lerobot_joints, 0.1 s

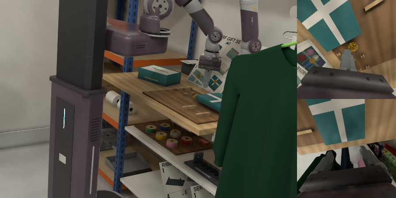R joints 41 49 17 100 -15 12 77, 346 -451 87, -1 -6 -100, 98 -22 1, 85. L joints -51 75 3 57 -2 48 90, 399 -217 86, -1 4 -100, -61 79 4, 0. Torso joints 808. Base. Camera -1110 -1280 568, 70 65 -30, 70 -71 10
{"right_j1.pos": 40.7, "right_j2.pos": 49.2, "right_j3.pos": 17.3, "right_j4.pos": 99.9, "right_j5.pos": -15.2, "right_j6.pos": 11.7, "right_j7.pos": 76.7, "right_grip.pos": 90, "left_j1.pos": -50.7, "left_j2.pos": 74.7, "left_j3.pos": 2.8, "left_j4.pos": 56.7, "left_j5.pos": -1.8, "left_j6.pos": 47.8, "left_j7.pos": 89.7, "left_grip.pos": 0, "t1.pos": 808.3, "forward.pos": 0.0, "left.pos": 0.0, "turn_left.pos": 0.0}

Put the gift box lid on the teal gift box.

{"right_j1.pos": 40.5, "right_j2.pos": 49.1, "right_j3.pos": 17.5, "right_j4.pos": 99.9, "right_j5.pos": -15.4, "right_j6.pos": 11.7, "right_j7.pos": 77.0, "right_grip.pos": 90, "left_j1.pos": -50.5, "left_j2.pos": 74.5, "left_j3.pos": 2.9, "left_j4.pos": 57.1, "left_j5.pos": -1.8, "left_j6.pos": 47.5, "left_j7.pos": 89.6, "left_grip.pos": 0, "t1.pos": 808.3, "forward.pos": 0.0, "left.pos": -0.1, "turn_left.pos": 0.0}
